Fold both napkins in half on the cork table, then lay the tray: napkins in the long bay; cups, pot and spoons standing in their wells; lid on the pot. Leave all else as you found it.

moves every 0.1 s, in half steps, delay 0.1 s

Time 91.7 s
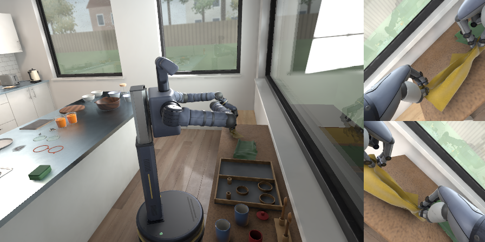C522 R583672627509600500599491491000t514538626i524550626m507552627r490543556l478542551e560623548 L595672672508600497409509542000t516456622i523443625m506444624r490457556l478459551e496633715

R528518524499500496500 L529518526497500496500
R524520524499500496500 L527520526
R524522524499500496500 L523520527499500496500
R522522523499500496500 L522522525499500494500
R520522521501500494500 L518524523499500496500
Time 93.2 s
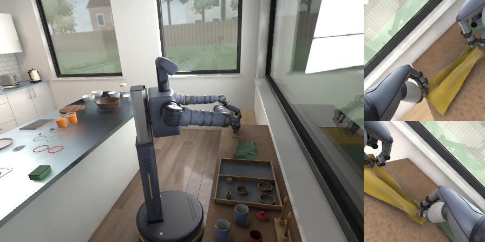C522 R592680636514599499599486491000t514538626i524550626m507552627r490543556l478542551e556626558 L605680682513599495410514542000t516456622i523443625m506444624r490457556l478459551e500637711

hold
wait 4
R490480500500502502500 L495490495500502502500
R480458499 L490480491501504504500
R476448500501504504500 L488476490501504504500
R474446500501504504500 L486476488503504504500
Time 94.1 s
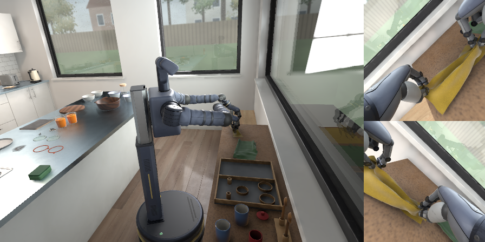C522 R590676636513599499599487491000t514538626i524550626m507552627r490543556l478542551e557625557 L604678681511599495411513543000t516456622i523443625m506444624r490457556l478459551e500636712

R474446500499504504500 L486478490503504504500
R472454501499506506500e503470508 L488480492503504504500
R464478504501508508500e502470512 L487488494501506504500e501486506
R459506507501510508500e495492519 L485496496501510506500
R457526509501510506500e490516522 L486506498503510506500
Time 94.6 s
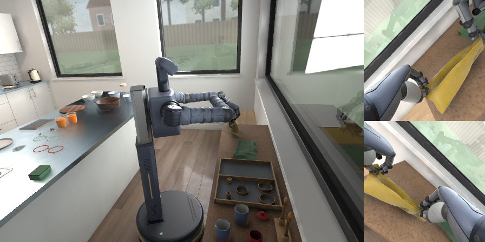C522 R582664636508600499599492485000t514538626i524550626m507552627r490543556l478542551e558618559 L600673678508600496412509547000t516456622i523443625m506444624r490457556l478459551e499633713

R457538509501508506500e488526522 L488512500503510506500
R459542509501508506500e487528518 L488516502503510506500
R461542509501510508500e485528521 L490518502503510506500
R463540508501510506500 L488518502503510506500
R467536508501508504500 L490516502503508506500
